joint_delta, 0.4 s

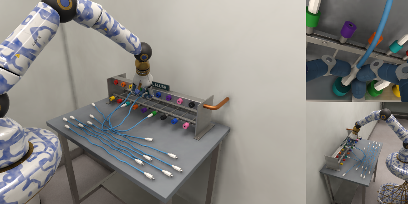R joints 1 41 -14 87 43 45 -126, 654 -19 128, 31 30 -90, 1 95 31, 7, tips 0 -17 133, 5 4 132, -8 7 131. Torso joints 551. Base. Camera -45 -648 511, 71 57 -41, 63 -78 0

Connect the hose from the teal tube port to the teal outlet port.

R500504499488498505505493t500517488i481488481m516487483 B500500500
